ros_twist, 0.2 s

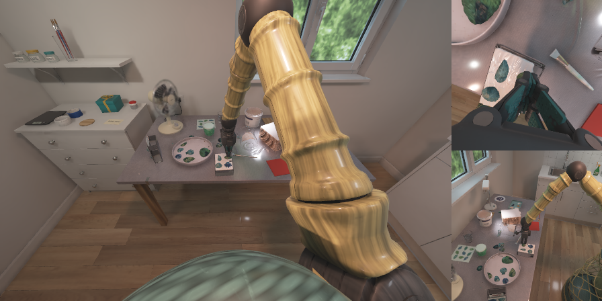R 756 -329 846, 1 1 -100, -22 -98 -1, 0. Base. Head -24 42. Camera 127 -35 1489, 68 -30 -67, -41 -91 0

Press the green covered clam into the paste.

twist: {linear: {x: 0.003, y: 0.003, z: -0.022}, angular: {x: 0.00, y: 0.00, z: 0.00}}
gripper: {position: 0.000}
cmd_vel: {linear: {x: 0.000, y: 0.000}, angular: {z: 0.00}}
head: {pan: 0.00, tilt: 0.00}
